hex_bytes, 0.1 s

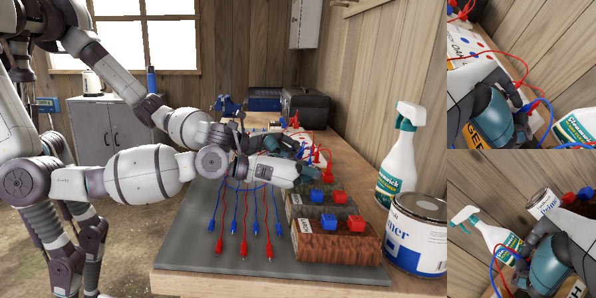R 221 276 631, 82 21 53, 54 0 -84, 0, tips 28 46 134, 27 71 136, 9 56 78. L 233 293 755, 78 34 -52, -55 0 -83, 3, tips 27 -42 134, 27 -75 136, 9 -56 78. Base. Camera 377, 0 33 94, 100 0 0

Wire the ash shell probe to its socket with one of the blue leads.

800800800800800800FFF800800800800800800800800800800800800800800800F0C7F37EC7FE80C80C7FD80083A83A800800800
